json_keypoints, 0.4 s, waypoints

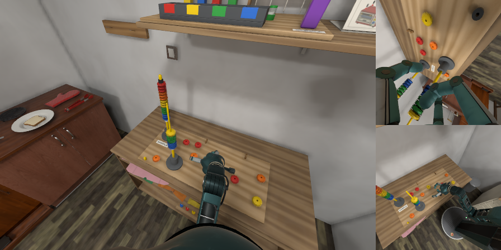R 469 108 210, 41 46 -79, -89 39 -24, 64, tips 0 -44 144, -19 -11 99, -49 28 153. Base. Head 23 45. Camera 105 32 831, 65 28 -70, 40 -92 0
{"arm": {"points": [419.0, 52.5, 304.2, 506.1, 91.3, 220.0, 431.1, 124.3, 200.0], "thumb": [0.0, -43.5, 144.2], "index": [-18.6, -10.8, 99.2], "middle": [-48.8, 28.2, 152.5]}, "base": [0.0, 0.0, 0.000], "head": [0.408, 0.780]}

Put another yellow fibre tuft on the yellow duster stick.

{"arm": {"points": [399.6, -63.8, 241.1, 494.0, -52.5, 156.4, 430.7, 1.2, 136.1], "thumb": [0.0, -44.0, 144.6], "index": [-18.3, -11.1, 99.2], "middle": [-49.5, 29.1, 152.5]}}
